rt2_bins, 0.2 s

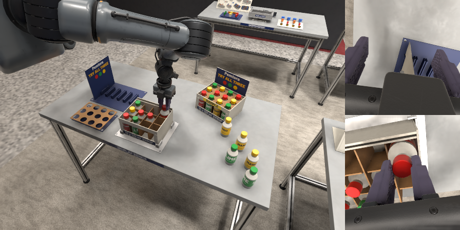R 410 -238 156, 0 0 -100, 26 -97 0, 27. L 576 392 285, 7 0 -100, 32 -95 2, 94. Base. Camera -164 -766 826, 56 46 -68, 64 -77 1

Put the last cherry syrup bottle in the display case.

0 128 128 111 128 128 128 255 128 128 128 128 128 128 0 128 128 128
